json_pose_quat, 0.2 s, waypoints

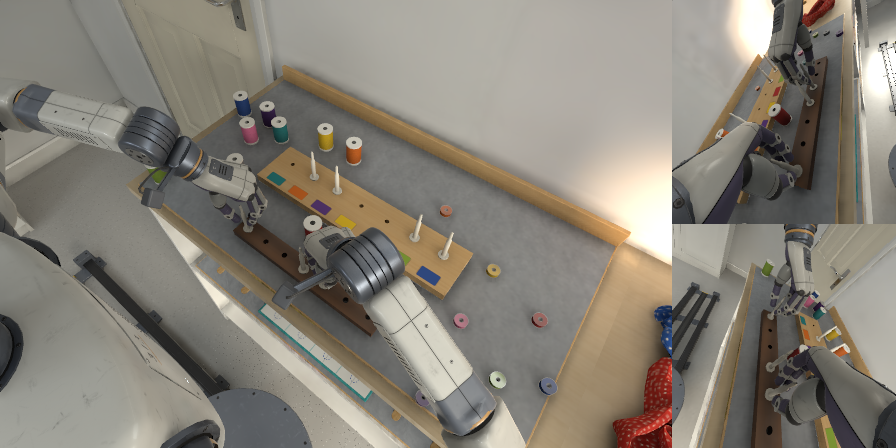R 388 -43 67, 0 0 -100, 43 90 0, 13, tips 15 33 124, 23 61 125, 6 61 126, -10 40 66, -22 39 60. L 386 161 66, 0 0 -100, -64 77 0, 13, tips 15 -33 124, 24 -60 125, 6 -61 125, -10 -40 66, -22 -39 59. Camera 167 -262 672, 43 37 -82, 63 -78 -2
{"right": {"position": [0.388, -0.043, 0.067], "rotation": [0.002, -0.218, -0.976, 0.000], "gripper": 0.013, "thumb": [0.015, 0.033, 0.124], "index": [0.023, 0.061, 0.125], "middle": [0.006, 0.061, 0.126], "ring": [-0.010, 0.040, 0.066], "little": [-0.022, 0.039, 0.060]}, "left": {"position": [0.386, 0.161, 0.066], "rotation": [0.001, 0.342, -0.940, 0.000], "gripper": 0.013, "thumb": [0.015, -0.033, 0.124], "index": [0.024, -0.060, 0.125], "middle": [0.006, -0.061, 0.125], "ring": [-0.010, -0.040, 0.066], "little": [-0.022, -0.039, 0.059]}}

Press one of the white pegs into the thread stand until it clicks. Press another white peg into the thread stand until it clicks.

{"right": {"position": [0.388, -0.043, 0.046], "rotation": [0.001, -0.218, -0.976, -0.001], "thumb": [0.014, 0.032, 0.124], "middle": [0.006, 0.060, 0.126], "ring": [-0.010, 0.041, 0.066], "little": [-0.021, 0.040, 0.059]}, "left": {"position": [0.386, 0.161, 0.046], "rotation": [-0.001, 0.342, -0.940, 0.000], "gripper": 0.012, "ring": [-0.010, -0.040, 0.065], "little": [-0.021, -0.040, 0.059]}}
